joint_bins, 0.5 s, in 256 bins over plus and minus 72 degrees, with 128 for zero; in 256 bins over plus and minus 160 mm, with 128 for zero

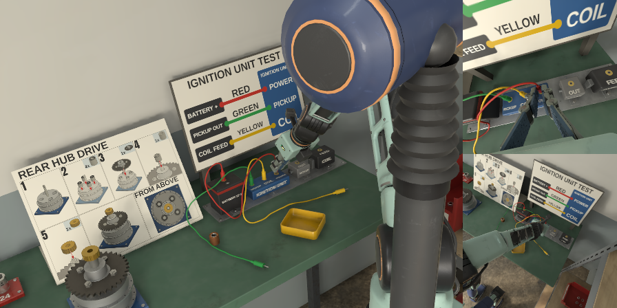R joints 39 47 22 93 20 7 -48, 701 -216 72, 64 0 -77, 0 -100 0, 11. Torso joints 334. Base. Camera -386 524 861, 77 -41 -49, -53 -84 -12

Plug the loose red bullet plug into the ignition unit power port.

127 129 127 127 128 128 128 0 128 128 128 128
